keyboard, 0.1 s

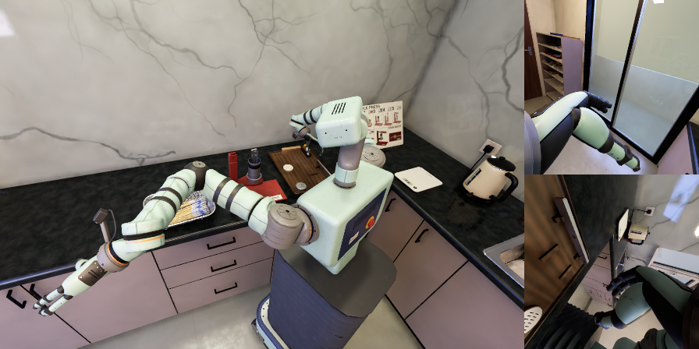R 313 754 1085, -3 61 -80, 100 1 -3, 40, tips 13 13 105, 18 66 106, 3 66 106. L -392 522 250, -80 57 18, 22 0 97, 81, tips 13 10 103, 18 -89 104, 3 -90 105. Base. Camera 918, 3 64 77, 100 -5 0

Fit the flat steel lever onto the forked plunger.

R> d16 f14 w8 q3 x1
